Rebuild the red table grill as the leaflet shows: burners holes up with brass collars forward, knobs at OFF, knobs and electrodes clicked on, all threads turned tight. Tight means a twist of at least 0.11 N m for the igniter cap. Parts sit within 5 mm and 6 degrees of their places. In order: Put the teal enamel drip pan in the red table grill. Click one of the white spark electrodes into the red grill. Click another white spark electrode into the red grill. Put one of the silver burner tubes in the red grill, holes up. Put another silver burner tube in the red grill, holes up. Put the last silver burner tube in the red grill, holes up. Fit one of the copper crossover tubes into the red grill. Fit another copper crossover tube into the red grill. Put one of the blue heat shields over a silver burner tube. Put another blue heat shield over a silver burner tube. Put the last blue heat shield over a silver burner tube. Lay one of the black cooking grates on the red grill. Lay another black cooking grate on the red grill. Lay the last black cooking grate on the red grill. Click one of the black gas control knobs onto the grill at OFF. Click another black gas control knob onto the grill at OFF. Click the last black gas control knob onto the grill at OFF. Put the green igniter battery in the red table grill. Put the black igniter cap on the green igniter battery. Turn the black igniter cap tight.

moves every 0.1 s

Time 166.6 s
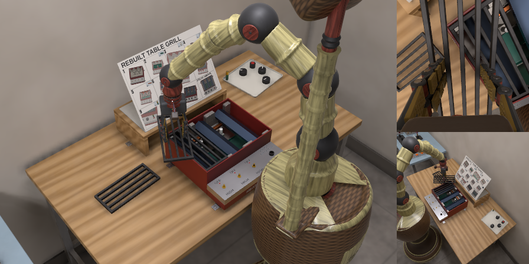C545 R478823574500600500598500521059e542679536

R556501527500478499500
R556504527500479499500
R555507526501481499500
R553508525501483499500
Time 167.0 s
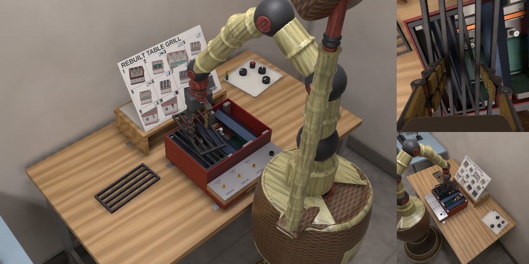C545 R501826585500600500586500551059e553677541

R546509521500486499500
R537509517500489499500
R525508512501493500500
R514505507501496500500
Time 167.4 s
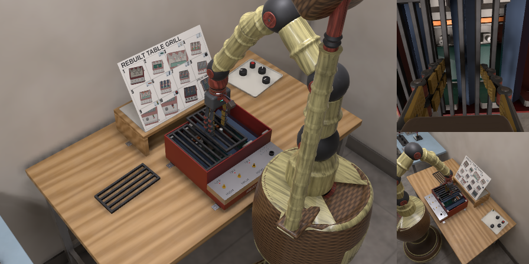C545 R516832592500600499576500565059e557678546

R506500503
hold
hold
hold
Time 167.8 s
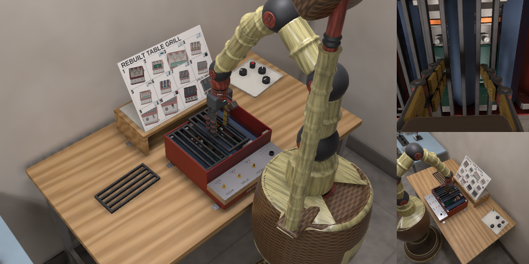C545 R518833593501600500575499566059e557678546

R502498500
R503500501
R503502500
R501503500
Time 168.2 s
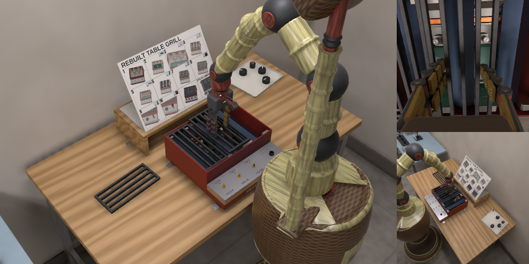C545 R518835593501600500575499566059e557679547

R500504499
R500503499
R500502498
R500502498
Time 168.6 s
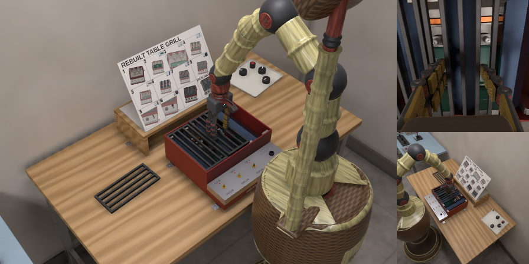C545 R518838593501600500575499566059e556681549

R500501498
R500499499
R501498499
hold
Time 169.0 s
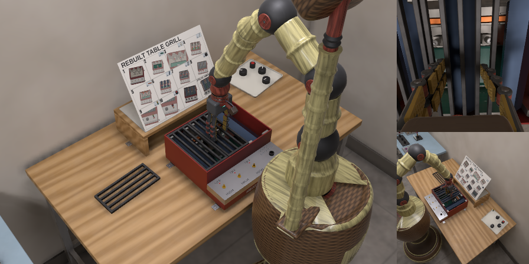C545 R518839593501600500575499566059e555682549

hold
R501496500
hold
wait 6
R501498499500500500510
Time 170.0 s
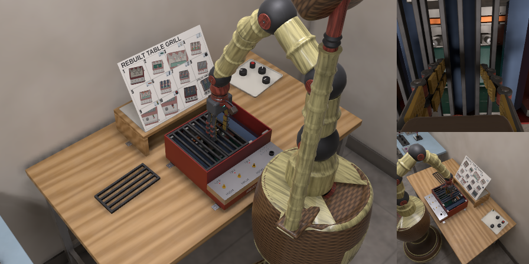C545 R518839593501600500575499566059e555682549

R501498499500500500505
hold
hold
hold
hold
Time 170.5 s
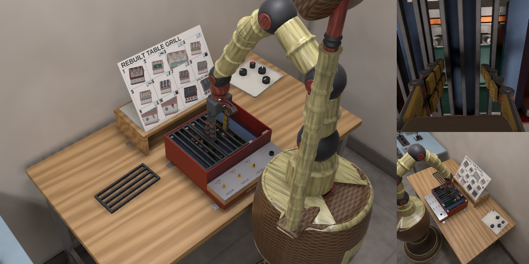C545 R518839593501600500575499566064e555682549

R501498499
R501492500
R498484499500501500500
R488478493501505500500
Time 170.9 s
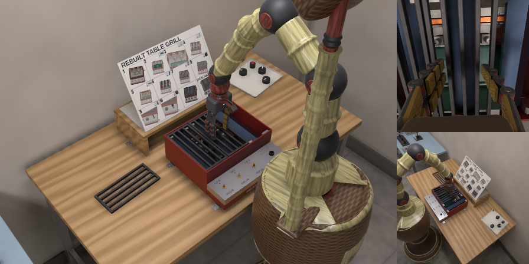C545 R517836593501600500576499565064e556680548

R475478486500510500500
R458483480500515500500
R447490476500520500500
R443496473500523500500
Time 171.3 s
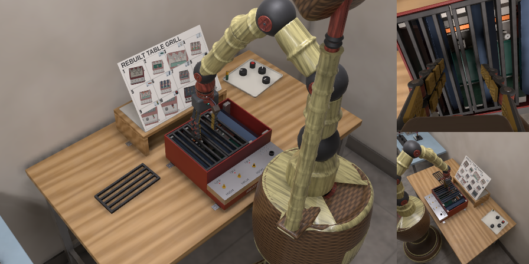C545 R501829585502600501588498548064e551678541

R443500473499525501500
R445503473499526502500
R446505474499527502500
R446508474499528501500
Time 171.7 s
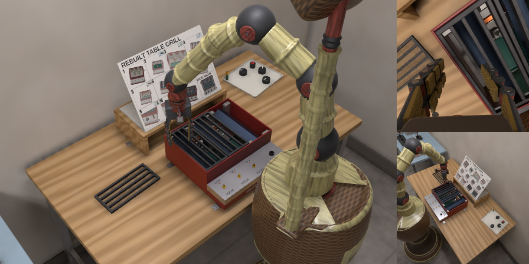C545 R477830574502600501599498513064e538683538

R446510474500528501500
R447513474500528502500
R447515475500527502500
R449520475499527502500
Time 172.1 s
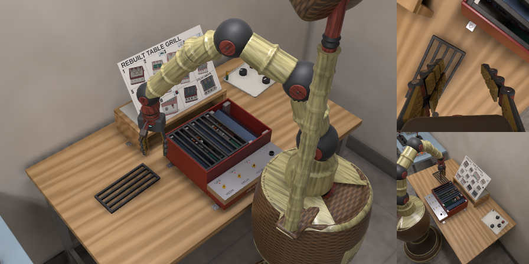C545 R454836563502600501596498472064e522692535

R450524476499526502500
R452530478500524502500
R458535480500522501500
R469537485500518501500
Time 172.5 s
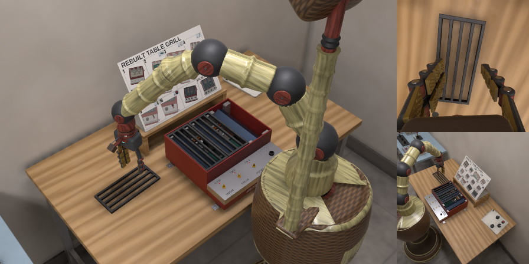C545 R434849553503600501580498441064e507707531

R481535491500514502500
R492526496500509502500
R498516499500505502500
R501507500
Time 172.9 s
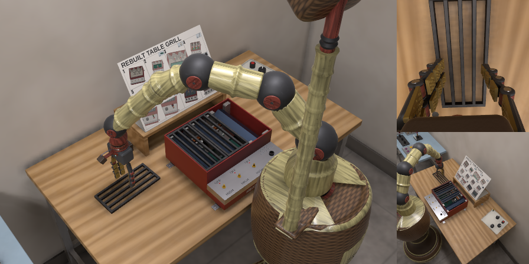C545 R428860550502600501571499429064e500717531

hold
hold
R501499501
R501502501
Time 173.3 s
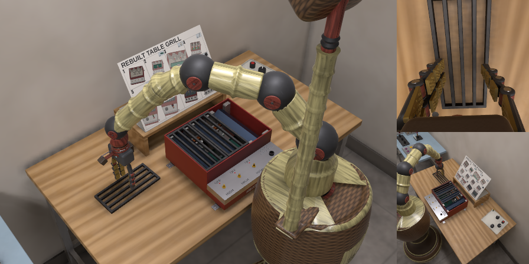C545 R428861550501600501571500429064e500718531

R501506501
R501512500
R501516500
R502516500
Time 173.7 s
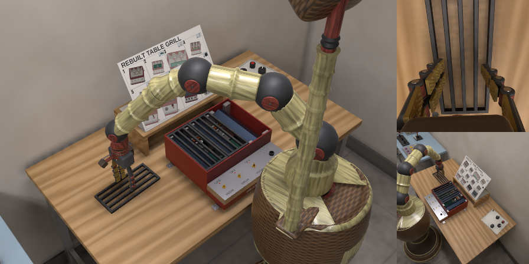C545 R427867550501600501571499429064e498722532

R502513500
R501507500
R502504500
R501500500
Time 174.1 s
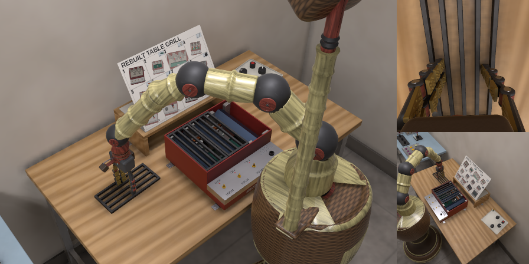C545 R428871550501600501571500429064e497725532

hold
R501498500500500500485
hold
hold
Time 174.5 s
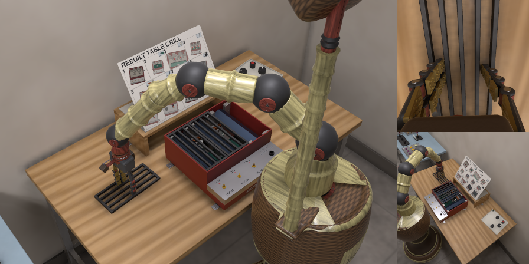C545 R428872550501600501571499429063e497725532

hold
hold
hold
hold
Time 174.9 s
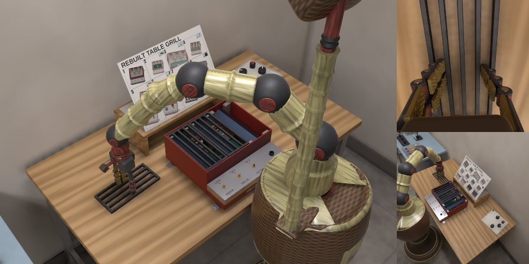C545 R428872550501600501571500429059e497725532

hold
hold
hold
R501489500
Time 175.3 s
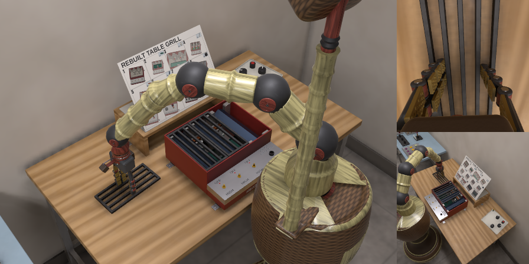C545 R428872550501600501571499429059e497725532

R502478500500499501500
R502458502500495501500
R505440503500491500500
R510432505500488500500
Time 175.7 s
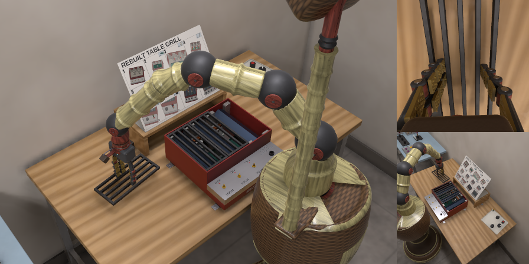C545 R429855551501600501577500436059e502715531

R516433508500486500500
R524438512499484500500
R530442517499484499500
R538449521500483499500
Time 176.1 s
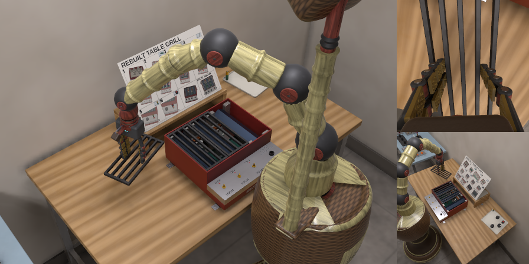C545 R440832557500600500590500456059e515696531

R544456523500482499500
R549464526500481499500
R552471528500481499500
R554478529500481499500
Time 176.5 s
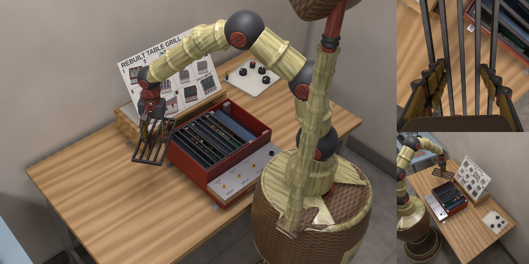C545 R460819568500600500599500484059e532683534

R555483530500480499500
R556489530501480500500
R557494530501481500500
R558497530501481499500
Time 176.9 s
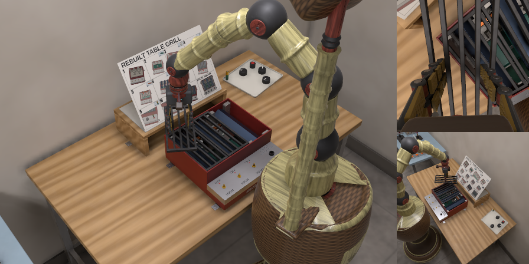C545 R483817580500600500599500513059e546677536

R557500531500481499500
R556504531500481499500
R556506531501482499500
R556508530501483499500
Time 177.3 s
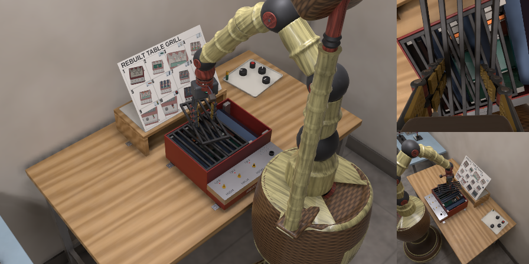C545 R506821593500600500591500540059e556675541

R557510529501483499500
R556513529500484499500
R553514529501486500500
R546515525501489499500
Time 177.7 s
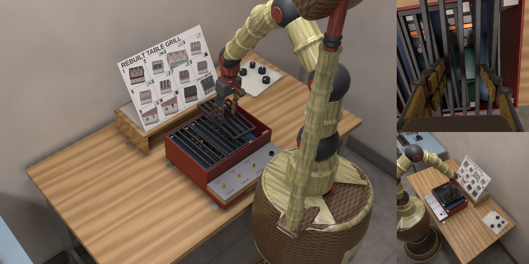C545 R528828605499600499580501560059e564676548

R538513519501492499500
R524509513501495499500
R514505507501497499500
R506501502
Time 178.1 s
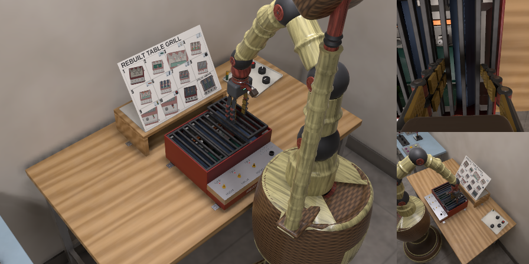C545 R538833610501600500575500566059e566679554

hold
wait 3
R500496499
hold
hold
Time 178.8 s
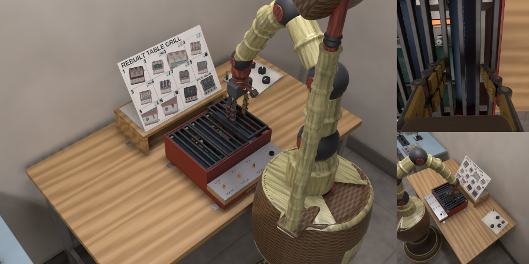C545 R537833610501600500576500566059e566679554

R503497500500500501500
R505499501
R505501501
R504501501
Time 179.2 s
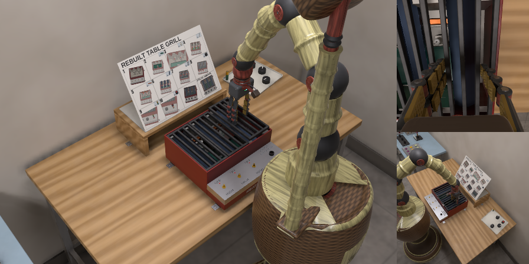C545 R539835611500600499576500566059e567680556

R502502501
R500502500
R500502499
R500502499
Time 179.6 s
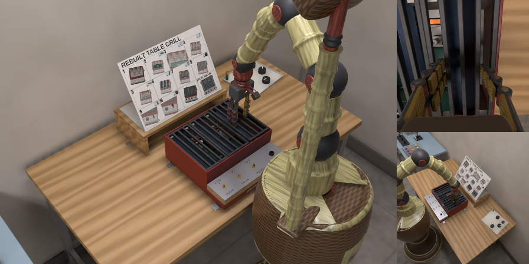C545 R539837611500600500576500566059e566682557

R501502499
R500501499
R500499499
hold
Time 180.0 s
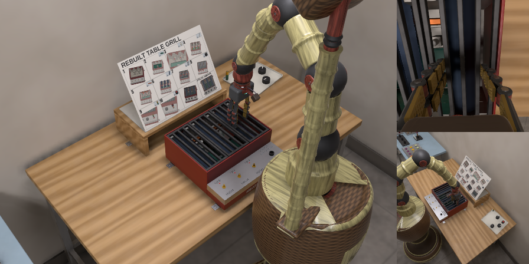C545 R539839611500600500575500566059e565683558

hold
R500496499500500500500
hold
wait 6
R500498499500500500510
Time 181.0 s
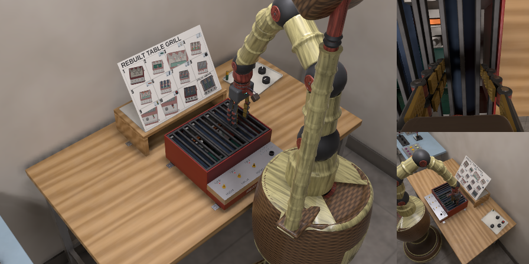C545 R539839611500600500576500566059e565683558

R501498499500500500505
hold
hold
hold
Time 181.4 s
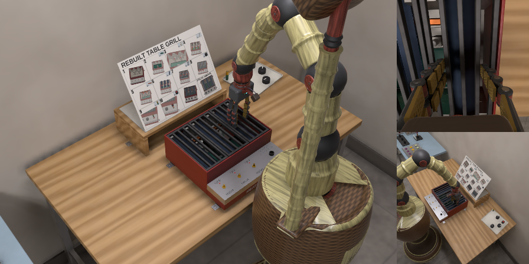C545 R539839611500600500576500566062e565683559

hold
R500498498
R500493498
R500487500
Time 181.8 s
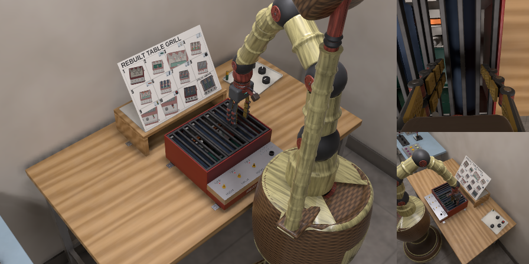C545 R539838611500600500576500566064e566682558

R497479504
R491474511500500500489
R481473523
R475479530499500500500
